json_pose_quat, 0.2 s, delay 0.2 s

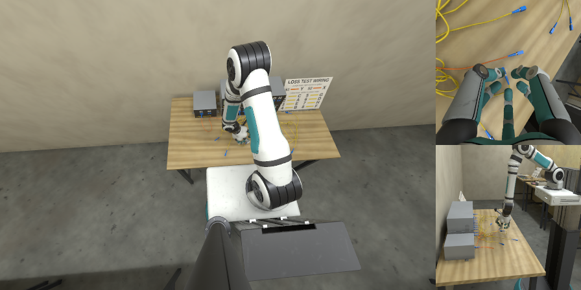R 441 -43 69, 4 -54 -84, -98 15 -14, 33, tips 0 -24 147, 21 -7 147, 14 20 147, -15 20 147, -21 -7 146. Base. Camera 3 183 950, 41 -3 -91, -8 -100 0
{"arm": {"position": [0.441, -0.043, 0.069], "rotation": [0.163, 0.612, -0.739, 0.228], "gripper": 0.033, "thumb": [0.000, -0.024, 0.147], "index": [0.021, -0.007, 0.147], "middle": [0.014, 0.020, 0.147], "ring": [-0.015, 0.020, 0.147], "little": [-0.021, -0.007, 0.146]}, "base": [0.000, 0.000, 0.000]}

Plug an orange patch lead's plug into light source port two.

{"arm": {"position": [0.441, -0.043, 0.076], "rotation": [0.165, 0.612, -0.739, 0.228], "thumb": [0.000, -0.025, 0.146], "ring": [-0.014, 0.020, 0.147]}}
